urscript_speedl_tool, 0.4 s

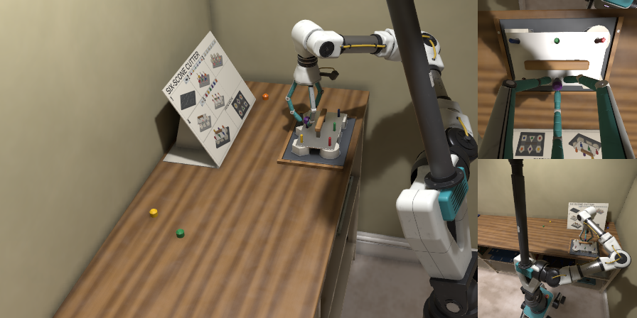R 143 997 1550, -1 100 2, -74 1 -67, 31, tips 0 -22 199, 19 11 199, -18 11 199. Base. Camera 1074, -4 59 81, 100 7 0

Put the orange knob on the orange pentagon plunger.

speedl(in_tool([-0.014, -0.004, -0.058, -0.01, 0.00, 0.02]), a=5)
rq_move(207)
set_thumb([0.000, -0.003, 0.001])
set_index([0.000, 0.000, 0.000])
set_middle([-0.002, 0.000, 0.000])
set_base([0.000, 0.000, 0.000])
